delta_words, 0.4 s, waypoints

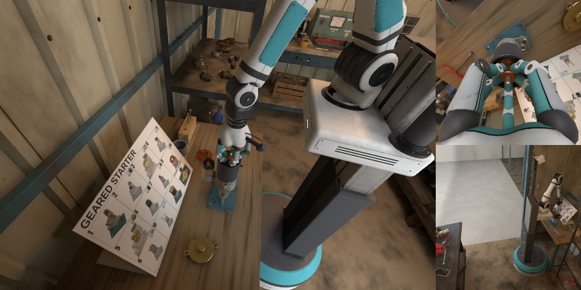R 84 504 462, 0 100 0, -99 0 10, 20, tips 0 -20 146, 18 -6 146, 11 14 146, -10 14 146, -17 -6 146. Camera 1498, 6 70 72, 100 -8 0

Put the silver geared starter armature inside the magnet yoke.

R up 1 tipaway 0 open 8t500495499i504499500m503504500r497504500l496499500
